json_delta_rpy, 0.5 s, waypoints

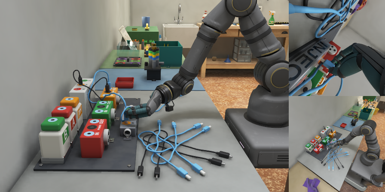R 529 63 76, 96 -3 -27, 1 100 -5, 7, tips 13 26 104, 18 48 106, 3 44 106. Base. Camera 476 863 415, 0 -94 -33, -100 0 0

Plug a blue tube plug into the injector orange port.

{"arm": {"position": {"x": 0.9, "y": 0.6, "z": -9.3}, "rotation": {"roll": 0.0, "pitch": 0.3, "yaw": -0.1}, "grip": 0.00, "thumb": {"thumb_x": 2.9, "thumb_y": 24.0, "thumb_z": -9.0}, "index": {"index_x": -2.0, "index_y": -17.0, "index_z": -7.0}, "middle": {"middle_x": 1.0, "middle_y": -8.0, "middle_z": -4.0}}, "base": {"forward": 0.1, "left": 0.0, "turn_left": 0.0}}
